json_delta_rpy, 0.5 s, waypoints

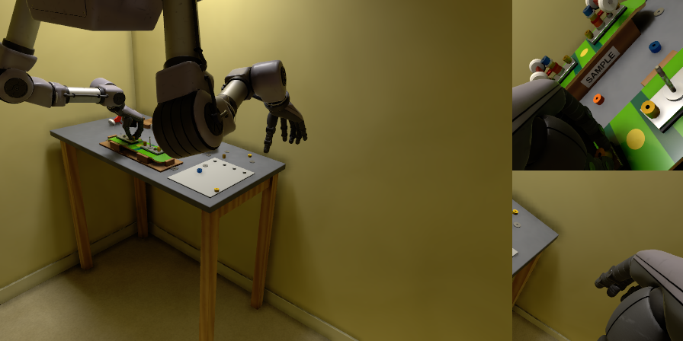R 306 -329 1006, 0 0 -100, 100 0 0, 96, tips 15 -12 123, 26 105 124, 5 106 125, -16 106 122, -40 102 103. L 314 325 845, 1 13 -99, -99 12 1, 4, tips 16 -38 123, 21 -58 125, 5 -56 124, -11 -40 63, -27 -38 56. Base. Camera -499 -775 1348, 76 48 -43, 57 -82 8

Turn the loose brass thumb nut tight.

{"right": {"position": {"x": 0.1, "y": -0.3, "z": 0.2}, "rotation": {"roll": -0.1, "pitch": 0.0, "yaw": 0.0}}, "left": {"position": {"x": 0.1, "y": -0.2, "z": 0.5}, "rotation": {"roll": -0.1, "pitch": -0.5, "yaw": -10.4}, "grip": 0.00, "thumb": {"thumb_x": 0.8, "thumb_y": -16.7, "thumb_z": -6.9}, "index": {"index_x": -1.0, "index_y": 10.8, "index_z": -4.0}, "middle": {"middle_x": 0.0, "middle_y": 6.9, "middle_z": -3.2}, "ring": {"ring_x": -0.1, "ring_y": -0.5, "ring_z": -5.5}, "little": {"little_x": 0.0, "little_y": -0.5, "little_z": -3.4}}, "base": {"forward": 0.1, "left": -0.4, "turn_left": 0.0}}
